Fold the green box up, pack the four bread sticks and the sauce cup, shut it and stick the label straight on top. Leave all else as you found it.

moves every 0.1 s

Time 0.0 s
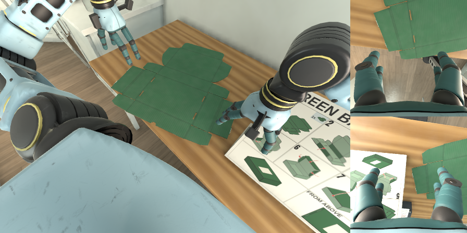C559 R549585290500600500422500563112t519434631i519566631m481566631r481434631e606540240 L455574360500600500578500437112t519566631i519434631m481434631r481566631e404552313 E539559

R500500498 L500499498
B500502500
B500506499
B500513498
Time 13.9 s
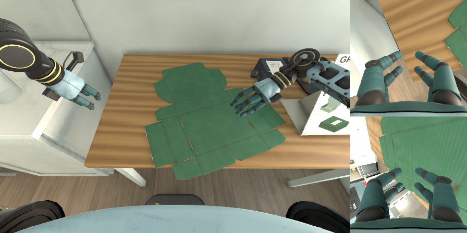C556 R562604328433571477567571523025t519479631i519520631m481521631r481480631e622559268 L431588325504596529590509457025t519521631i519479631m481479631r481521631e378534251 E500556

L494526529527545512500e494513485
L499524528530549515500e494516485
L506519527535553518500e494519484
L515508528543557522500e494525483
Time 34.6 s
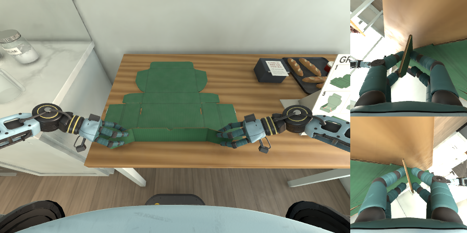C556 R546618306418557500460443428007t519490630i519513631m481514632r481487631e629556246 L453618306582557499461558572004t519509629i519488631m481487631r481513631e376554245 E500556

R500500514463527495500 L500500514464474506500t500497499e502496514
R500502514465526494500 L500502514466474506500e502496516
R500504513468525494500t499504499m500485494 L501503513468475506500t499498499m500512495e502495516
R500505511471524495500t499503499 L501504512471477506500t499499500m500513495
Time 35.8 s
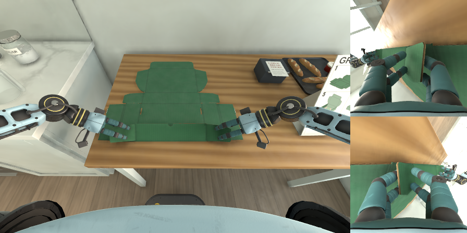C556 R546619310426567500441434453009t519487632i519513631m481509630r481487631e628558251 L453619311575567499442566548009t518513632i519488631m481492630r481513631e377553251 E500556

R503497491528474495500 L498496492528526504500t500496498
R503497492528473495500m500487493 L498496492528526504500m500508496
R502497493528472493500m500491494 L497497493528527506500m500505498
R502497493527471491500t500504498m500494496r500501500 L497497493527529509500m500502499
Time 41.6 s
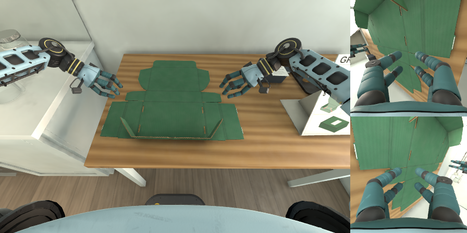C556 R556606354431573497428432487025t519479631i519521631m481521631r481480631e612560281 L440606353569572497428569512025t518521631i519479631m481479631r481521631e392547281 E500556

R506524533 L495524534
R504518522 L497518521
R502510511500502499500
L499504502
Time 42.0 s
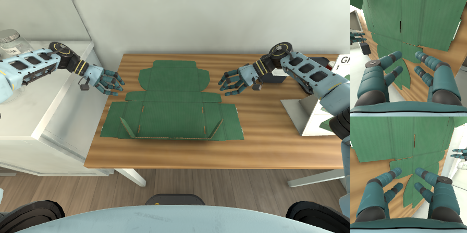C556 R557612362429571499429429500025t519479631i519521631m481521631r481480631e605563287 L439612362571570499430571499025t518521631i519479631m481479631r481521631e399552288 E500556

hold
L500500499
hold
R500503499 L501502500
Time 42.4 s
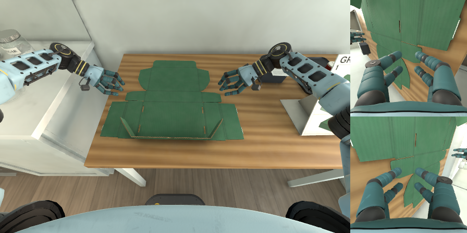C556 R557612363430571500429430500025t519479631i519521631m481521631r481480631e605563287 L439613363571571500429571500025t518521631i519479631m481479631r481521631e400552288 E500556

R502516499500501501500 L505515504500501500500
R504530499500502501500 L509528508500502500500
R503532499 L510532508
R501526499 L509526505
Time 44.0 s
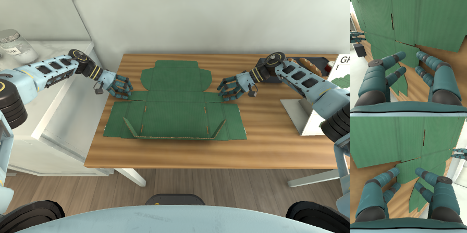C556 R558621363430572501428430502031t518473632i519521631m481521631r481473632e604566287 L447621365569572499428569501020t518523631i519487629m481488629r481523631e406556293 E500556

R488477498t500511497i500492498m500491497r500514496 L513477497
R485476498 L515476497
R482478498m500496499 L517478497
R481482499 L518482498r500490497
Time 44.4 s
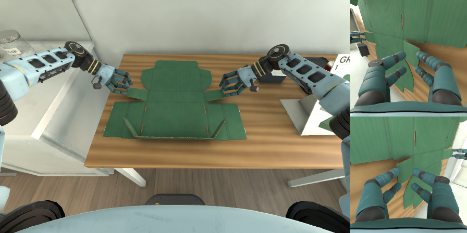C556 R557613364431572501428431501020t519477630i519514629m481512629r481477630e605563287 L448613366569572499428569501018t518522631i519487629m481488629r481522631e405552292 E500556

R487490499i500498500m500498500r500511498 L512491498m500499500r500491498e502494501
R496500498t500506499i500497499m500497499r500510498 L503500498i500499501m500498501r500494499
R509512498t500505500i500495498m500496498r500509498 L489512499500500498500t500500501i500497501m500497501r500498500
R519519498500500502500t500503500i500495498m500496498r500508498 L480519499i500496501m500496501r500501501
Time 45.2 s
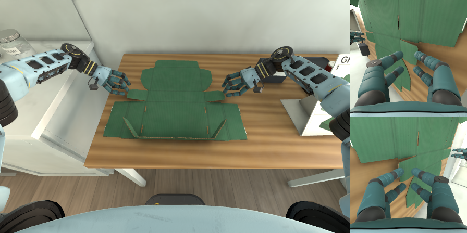C556 R561615363429571501429429501018t519482631i519516630m481516630r481484630e606564286 L444615365571571499429571501022t518520631i519481631m481481631r481519631e405554292 E500556

Ri500505501
Lr500501500
R500501499t500501500i500499500m500499500r500500501 L500501499t500499500i500501500m500501500r500499500
R502509499i500499500m500499500r500501500 L499510499i500501500m500501500
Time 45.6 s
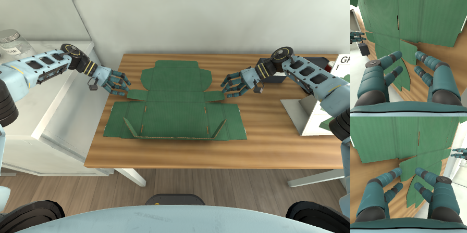C556 R561616363429571501429429501024t519480631i519520631m481520631r481480631e606564286 L444616365571571499429571501024t518520631i519480631m481480631r481520631e405554292 E500556

R504519498r500501500 L498519499
R501523499t500506498i500491497m500491497r500509497 L500523499t500494498i500509497m500509497r500491497
R496520499t500503500i500496500m500497500r500504500 L504520499t500497500i500504500m500504500r500497500
R489514499t500508497i500488496m500488496r500512496 L511513498t500492498i500512496m500512496r500488496
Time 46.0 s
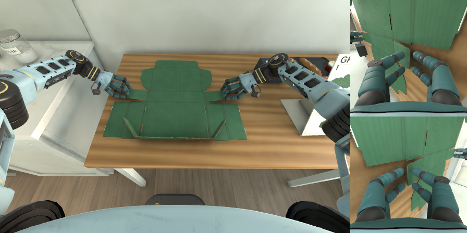C556 R561622363429570501430429501015t519484630i519515630m481515630r481485630e604566287 L444622365571571499429571501014t518516630i519485630m481485630r481515630e407557293 E500556

R483507499t500502501i500499501m500499501r500501501 L517507498t500499501i500501501m500501501r500499501
R479503499t500505498i500492497m500491497r500508497 L521503498t500494498i500508497m500508497r500491497
R477501499t500500502i500502502m500502502r500499502 L523502498t500500501i500499502m500499502r500501502
R478501499t500504499i500493498m500493498r500507498 L522501498t500495498i500507497m500507497r500492497
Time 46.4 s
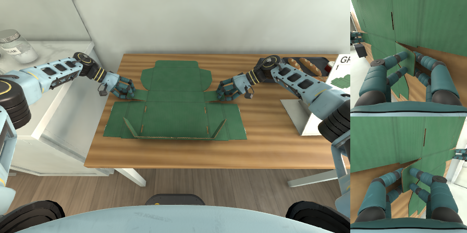C556 R554624363429571501429429501006t519488630i519510629m481510629r481489630e603567288 L451624365571571499429571501006t518512630i519490629m481490629r481511630e408558294 E500556

R479501499t500511495i500483492m500483492r500518492 L521501498t500489495i500516492m500516492r500483491
R483498501t500515492i500477487m500477487r500524487 L518498500r500483491
R485496503t500497502i500507503m500507503r500496502 L516496502t500492497i500510496m500510496r500485493
R487498504t500496503i500511505m500511505 Li500507498m500507498
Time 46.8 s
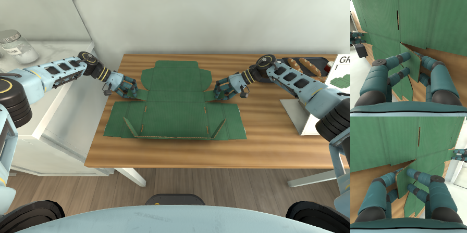C556 R550623364429571502429429501001t519488630i519505627m481505627r481489630e602567290 L455623366570571499429570501000t518510629i519496626m481496626r481510629e409557295 E500556

Rt500499501i500506504m500506504r500502500 L511500503i500508497m500508497
R496500502t500504498i500496499m500495499r500508497 Lr500485493
Ri500491497m500491497r500510496 Lt500494497i500507497m500507497r500488494
Ri500494498m500494498r500507498 Lt500495498i500505498m500505498r500490495
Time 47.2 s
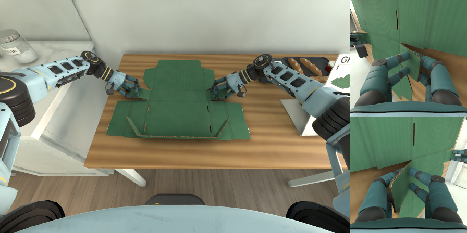C556 R548623365429571501429429501001t519490629i519507629m481507629r481491630e600567290 L457623366571571499429571501000t518510629i519495627m481495627r481509630e410557295 E500556

Rt500501500i500498500m500498499r500503499 Lt500496498i500503499m500503499r500492496
Rt500499500i500501500m500500501r500502499 Lt500497499i500502500r500493497
Rt500499501m500501501r500501500
R504499499508493501500t500499501i500502501m500502501r500501500 L503499499508508499500m500502499r500494497
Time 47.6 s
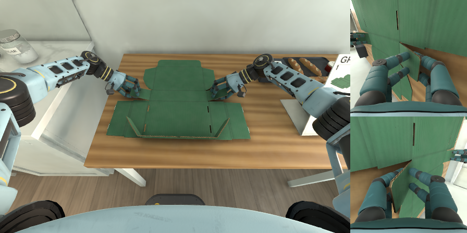C556 R548623365429571501429429501003t519489630i519508630m481508630r481490630e600567290 L457623367571571499429571502000t518511630i519495627m481495627r481510630e410557295 E500556

R512498499522479502500t500499501r500501500 L510499499522521497500i500502499
R516498498536467504500r500501500 L512499499535534495500t500498499i500501500m500501500r500494497
R514499497545459505500t500499500i500504500m500504500r500498500 L509499497545542493500t500499499m500499501
R509499495547459506500i500503500r500499500 L503499496547542491500
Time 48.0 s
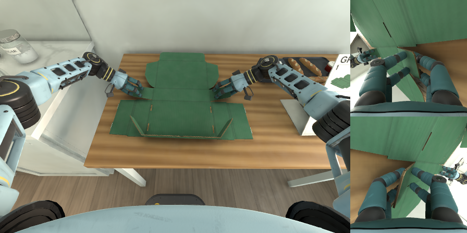C556 R552623364425567502441435453010t519488631i519514632m481510631r481485632e601569288 L460622367574567499442565549004t518509629i519488630m481495627r481514631e411560295 E500556

R505499495544464507500 L499499495543537490500t500499499m500500501r500489496
R503500495539469508500t500498501r500503499 L498500495539531489500t500496498i500513494m500504498r500484493
R502500496536472509500i500496499 L498500495536528489500t500494498i500519492m500508496r500480492
R501500497535474508500t500497501i500494498r500505498 L499499496536526491500t500495498i500520491
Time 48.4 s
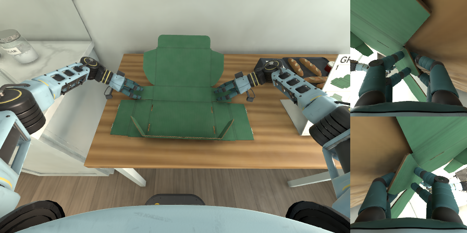C556 R554622364419558502469460414012t518490630i519518632m481512631r481484632e601573287 L460622366581559498472541587004t518505627i519484631m481499626r481514631e410565294 E500556

R500499497536475505500t500496502i500493498r500505498 L500498497537526493500r500481492
R499498496536476503500t500495502i500492498r500505498 L500496496537525495500t501500500i500518492m500501500r500483493
R499496494536477501500i500490498 L500494494537525497500t500501500i500516493m500498501r500486494
R499495493536477501500t500499500i500488497r500504499 L501493492536524498500t500502501i500514495m500497502r500487495
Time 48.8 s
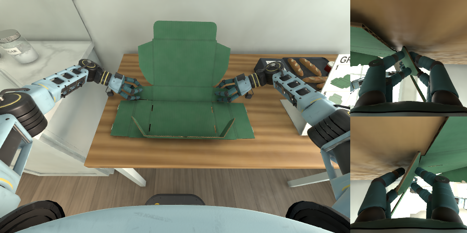C556 R553620363416554502495495400018t518485632i519520633m481513631r481486631e601575287 L460621365584555498499505600004t519506627i519485631m481499626r481514631e410567293 E500556

R500495491536477500500t500502499i500487496 L501492490537524498500t500502501i500512496m500496502r500488496e487497492
R500495490537477500500i500486496r500505499 L501492489537524498500i500513495m500499500r500487495e486496492
R499494488537476498500i500486496 L500492488537524499500
R499494486538476497500i500488496 L501493486538525501500t500506503i500501500m500491504r500499501
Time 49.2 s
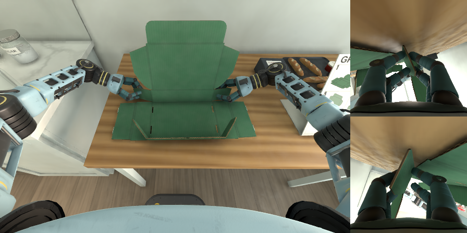C556 R553619359416554502520534408008t518487631i519512631m481513631r481485632e604575283 L460619361584554498524467591005t519507628i519486631m481497626r481513630e405566290 E500556

R499494484538475495500r500507498 L501494484539525503500
R499496483538474494500 L501496483539526504500i500502500m500491504
R498497484538473494500 L500498483538526504500m500496502
R498500484537474494500r500508497 L500500484536526504500i500505499r500495499
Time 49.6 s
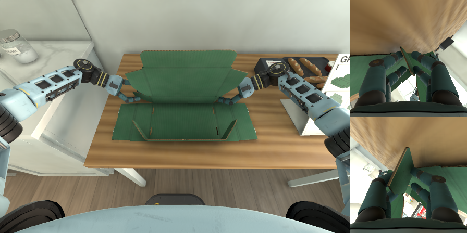C556 R552618355419558502545564438007t518487631i519511631m481513631r481486632e609575279 L460618357581558498547436560013t519513631i519484632m481488631r481518633e399565286 E500556

R498502485535474494500i500493496 L500502485534526505500i500506499r500494498
R499503486532476493500i500494497r500508497e508497492 L500504486532525505500i500506499r500491497
R499504487529477494500 L500505488529523505500i500506498r500489496
R500504491522482495500i500496498r500509496 L501505491523519504500i500507498r500487496
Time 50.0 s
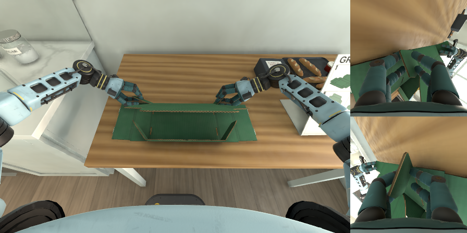C556 R552619351422563502561576476005t518487631i519508629m481513631r481484632e612575276 L460619353577563499562425522012t519513631i519484632m481487631r481522633e396565283 E500556

R500503494514488497500i500497499r500511496 L501504494r500484495
R500501498502498498500i500499500 L500502498503502502500i500508498r500482494
R500499501489509499500i500500501r500513495 L499500501490491502500r500481493
R501497503480517499500i500501501 L499499503481483502500i500509497r500479492
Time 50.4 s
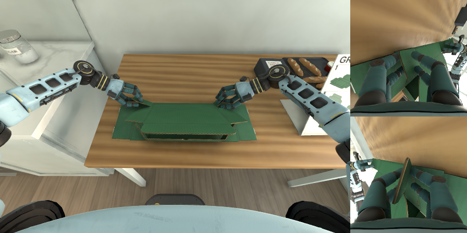C556 R552620350424565502563574477006t518487631i519509629m481513631r481485632e613575275 L460620352576565499564426520012t519513631i519485632m481487631r481519633e395565282 E500556

R501496504474521499500i500501501r500513495 L499498505475478503500r500479492
R501496505473523498500i500501501r500512495 L499497505473476504500i500510497r500481493
R501496505472525497500r500509496 L499496505472475505500i500510497r500484494
R502496505472526496500r500506497 L498496505473474505500i500509497
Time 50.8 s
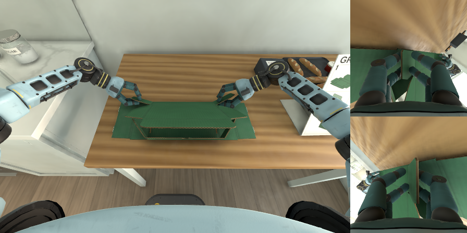C556 R553619352426567502554561441009t518487631i519512631m481513631r481495628e612573276 L460619354574568499556440557009t519513631i519488632m481487631r481507629e396563283 E500556

R502497505472526496500i500499500r500502499 L498496506473474505500i500508497
R502496506473527494500r500500501 L498497506473473507500i500507497r500494497
R502497505473529492500i500501500r500498501 L498497506474472510500r500497498e507483509
R502496506473530489500m500500501r500496502 L498497506474470513500i500506497r500499500
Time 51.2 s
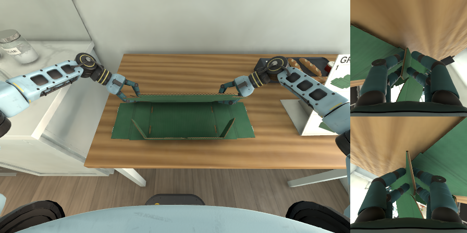C556 R554618354432573502535535413008t518487631i519512631m481513631r481494629e611571278 L459618356568573499539465585006t519513631i519490631m481487631r481503627e397560285 E500556

R502496505473531487500r500494502 L498496505475469515500i500505497r500502501
R503496506473534483500r500494502 L497495506475466518500r500503502
R504496507473539478500 L497495507475461524500i500502499r500504502
R503496507478536478500r500497501 L496496507479465524500i500501499r500505502
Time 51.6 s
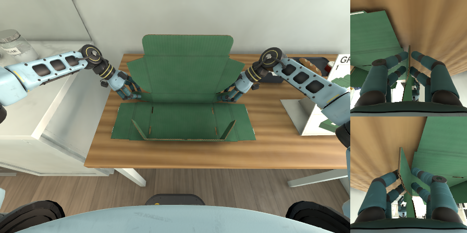C556 R555618356448585501503503400009t518487631i519512631m481513632r481489631e610566282 L458618358552585500507496600004t519513631i519492629m481487631r481507630e400552289 E500556

R502497505486525484500 L497497505486476517500i500499500r500504502
L498498502493487509500i500498500r500504501
R500498500 Li500496502r500503501
Rm500500499 Li500496502
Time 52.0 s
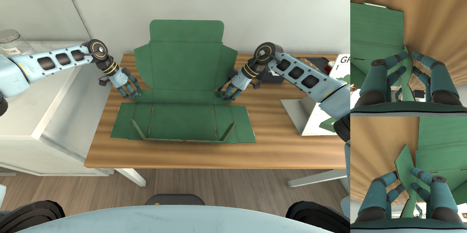C556 R556617357457590501486495401009t518487631i519512631m481513632r481488631e607564285 L457617359542591499491505599007t519513631i519490630m481487631r481512631e404548291 E500556

hold
L500499499
R502499496497506500500 L503499497498495501500
R506499491493516499500 L508498494493485501500
R510498487488526499500 L512498491489476502500
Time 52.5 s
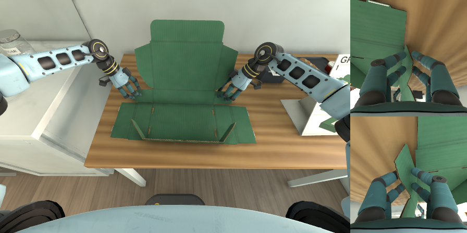C556 R556617356458591501481493402009t518487631i519512631m481513631r481488631e608563284 L458617359542591499486507599009t519513631i519488631m481487631r481512631e404547291 E500556

R512498484486532499500 L515498489486470502500
R510497483485535498500m500499500 L514497487485468503500
R504496483485535497500 L512495486486467504500
R497495483485534497500m500498500 L509495484486467505500e502484499
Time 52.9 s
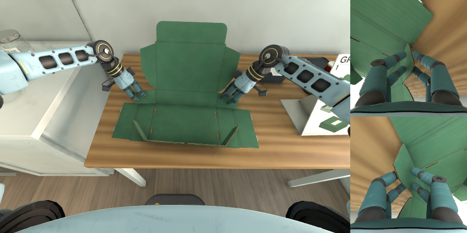C556 R559617352461592502447479417009t518487631i519512631m481514631r481488631e612562280 L462616356539592499454521586009t519513631i519488631m481487631r481512631e404544292 E500556

R493494484486534497500e504492497 L509494483486466505500e502483498
R489494485486534497500 L509494483486466505500e504483500
R488494486486535496500 L511494484487465505500e506483501
R486494487486535496500t501501500 L513495486487465505500t500498499
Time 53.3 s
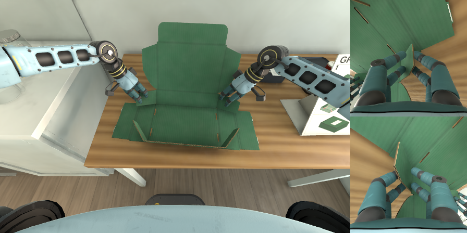C556 R557615347465594502421471446010t518487631i519512631m481512631r481488631e614560279 L465615351534594499425528560010t519514632i519488631m481486631r481512631e405539291 E500556

R484495488487535496500 L514496487488464505500
R482495490488536497500 L515497489488464504500t500497499m500502499
R481496492488537497500t500502500m500501500 L517498490488463505500m500503499
R481497493488538497500 L518499492488462505500t500496499m500504499e515493507
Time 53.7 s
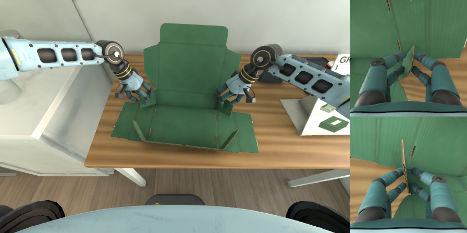C556 R552614344470595502406470485010t519487631i519512631m481512631r481488631e613559281 L469613348530595499407529523010t519514631i519488631m481484632r481512631e408534292 E500556

R480498495488538497500 L519500494489461505500m500506499e516495508
R480499498489537496500 L519500496490462505500m500507498e518495508
R480500500490534496500t499501499 L519502498491465504500t500496499m500509498e522493509
R479500502493527496500 L518503501493472504500t500496499m500510497e524494510
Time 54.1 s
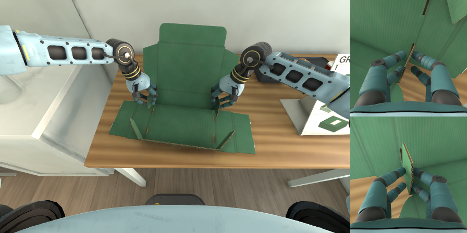C556 R546613344475597501407475526009t519488631i519512631m481513631r481487631e609558285 L475613346525597499405524481008t519513631i519488631m481484632r481512631e413531294 E500556

R480500503496517496500 L519501502496483504500m500509497
R487498501499505497500t500496499i500505500m500504500r500496500 L512499501499495503500t500503500i500495500m500501498r500505500
R499497498501495500500t500495500 L500497498501505500500t500505500m500498499
R512493496505480503500t500491500i500508500m500507500r500493500 L487492497505520497500t500509500i500492500m500491500r500508500
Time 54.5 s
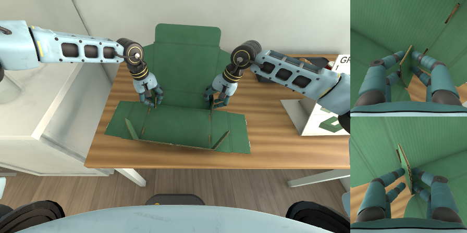C556 R542613344478598501410479538015t518484631i519515631m481516631r481485631e606558287 L480613346522598499407520469013t519514631i519485631m481489630r481515631e418530296 E500556

R523488495510463504500t500492500 L476487497509537495500t500509500m500491501
R531480497514449505500t501494500r500496500 L469480499513551494500t500507500
R536472500517442505500t501498500 L464473503516558493500t500503500m500496501
R537471497517445505500t500497500i500505500m500505500r500494500 L463472500516555493500t500504500i500495500m500493501r500505500
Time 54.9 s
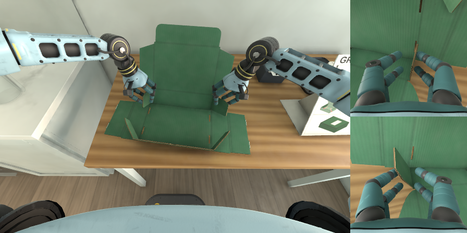C556 R550608343472596502404472491028t519477631i519521631m481520631r481480631e612557282 L471608346527596499405527517027t519523631i519479631m481481630r481521631e408532292 E500556

R534479488516453505500m500505500r500495500 L464479491515547493500t500503500
R532487478514461506500t500498500 L466487481514539492500t500502500
R530492471513465506500 L467492474513535492500
R528495470512469506500 L469495473511531492500
